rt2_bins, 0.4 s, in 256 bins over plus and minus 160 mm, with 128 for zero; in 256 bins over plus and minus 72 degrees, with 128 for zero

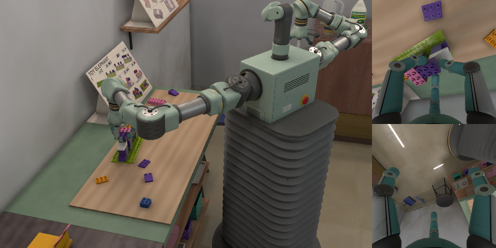R 261 -428 239, 0 0 -100, 37 93 0, 142, tips 0 -82 147, 71 41 147, -71 41 147. L 357 541 111, 7 -7 -100, -68 72 -10, 33, tips 0 21 143, 25 -10 145, -25 -10 145. Base. Camera -963 1225 1056, 68 -52 -52, -62 -78 -3

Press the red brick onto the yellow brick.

0 128 128 128 128 128 128 0 128 128 128 128 128 128 128 128 128 149 98 155 129 129 120 168 128 133 129 129 126 128 127 126 128 128 128 128
